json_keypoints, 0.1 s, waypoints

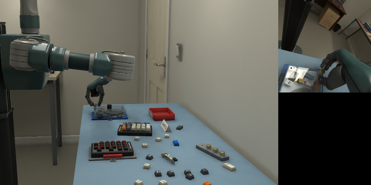R 308 154 904, 0 -1 -100, -93 38 -1, 21, tips 15 28 124, 23 64 125, 6 65 125, -10 41 66, -22 39 60. Base. Camera 297 -1285 1246, 15 97 -20, 99 -15 1
{"arm": {"points": [307.5, 154.4, 1024.1, 327.2, 145.8, 904.2, 289.0, 161.3, 903.9], "thumb": [15.3, 28.4, 123.8], "index": [23.5, 64.3, 124.9], "middle": [6.0, 64.9, 125.2], "ring": [-10.1, 40.5, 66.0], "little": [-21.7, 38.6, 59.7]}, "base": [0.0, 0.0, 0.000]}

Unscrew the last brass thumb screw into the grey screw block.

{"arm": {"points": [305.2, 152.4, 1021.8, 316.3, 134.6, 901.9, 295.5, 170.2, 901.8], "thumb": [15.2, 28.3, 123.8], "index": [23.5, 63.7, 124.9], "middle": [5.9, 65.0, 125.2], "ring": [-10.2, 40.6, 65.2], "little": [-21.4, 38.6, 59.7]}, "base": [-0.2, -0.7, 0.000]}
